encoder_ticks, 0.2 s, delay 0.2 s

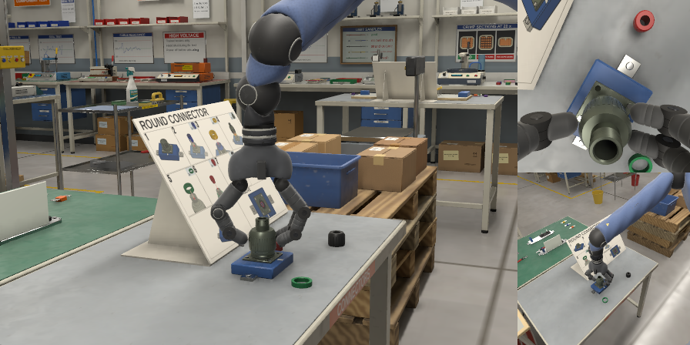R joints 121 11 -125 107 -54 22 -33, 704 37 900, -1 0 -100, -81 -58 1, 49, tips 0 -37 161, 15 35 162, -15 35 162. Torso joints 597. Camera 80 1022 1246, 53 -83 -19, -84 -54 -2
3425,2178,622,3263,1430,2296,1675,49,0,-37,161,15,35,162,-15,35,162,597

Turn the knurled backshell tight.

3425,2177,622,3263,1430,2296,1676,40,0,-34,158,15,28,160,-15,28,160,597
